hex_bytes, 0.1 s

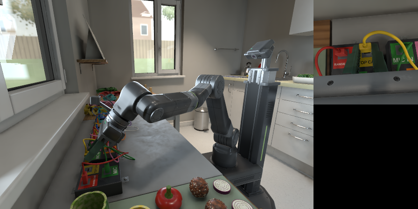R -206 257 412, -64 74 -19, -28 0 96, 19. Base. Camera 1103, 0 25 97, 100 2 0

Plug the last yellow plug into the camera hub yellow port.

7F5805815800800800FFF800800800
